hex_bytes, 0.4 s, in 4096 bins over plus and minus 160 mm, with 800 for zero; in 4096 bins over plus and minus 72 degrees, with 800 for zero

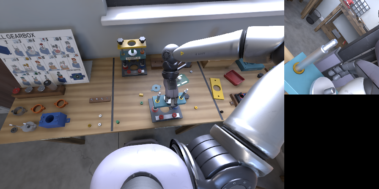R 128 471 218, -1 100 -2, 11 -2 -99, 70, tips 12 -3 105, 20 79 106, 6 79 106, -8 34 54. Base. Head -6 63. Camera 615, 0 89 45, 100 0 0

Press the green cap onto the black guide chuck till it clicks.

7E980865F7FF7FF8072728068137FE8008008008008008008007FF80D800800800800800
